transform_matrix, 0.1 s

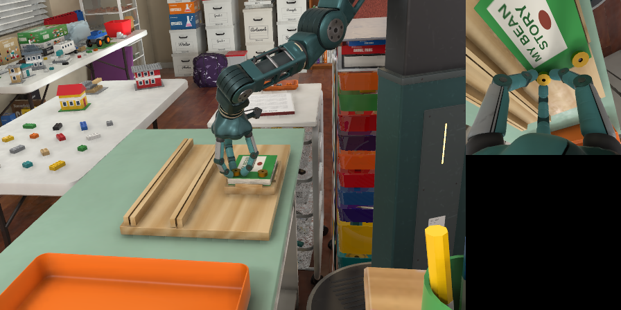R -30 469 842, 0 0 -100, -100 -3 0, 23, tips 0 -20 152, 18 10 153, -16 9 153. Base. Camera -1093 686 1340, 90 -18 -39, -23 -97 -8
matrix: 0.035 -0.999 -0.001 -0.030 -0.999 -0.035 0.000 0.469 0.000 0.001 -1.000 0.842; gripper: 0.023; thumb: 0.000 -0.020 0.152; index: 0.018 0.010 0.153; middle: -0.016 0.009 0.153
base: 0.000 0.000 0.000

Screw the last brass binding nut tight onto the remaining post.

matrix: 0.462 -0.887 0.000 -0.030 -0.887 -0.462 -0.001 0.468 0.000 0.001 -1.000 0.841; gripper: 0.026; thumb: 0.000 -0.022 0.152; index: 0.019 0.011 0.153; middle: -0.018 0.010 0.153
